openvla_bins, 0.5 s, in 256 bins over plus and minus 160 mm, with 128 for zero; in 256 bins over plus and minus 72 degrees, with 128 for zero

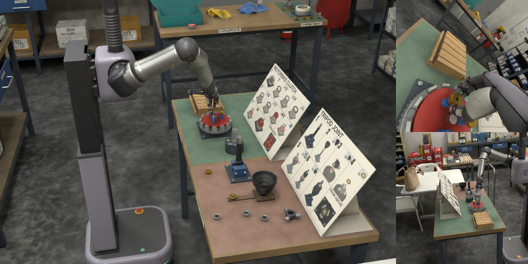R 63 -108 2160, 2 85 52, 30 -50 81, 17, tips 11 23 104, 20 52 105, 4 52 105, -8 35 48. Base. Camera 1123, -2 -86 -52

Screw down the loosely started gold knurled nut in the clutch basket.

128 128 128 130 216 182 6 128 128 128 128 128 128 128 128 128 128 129 127 128 128 128
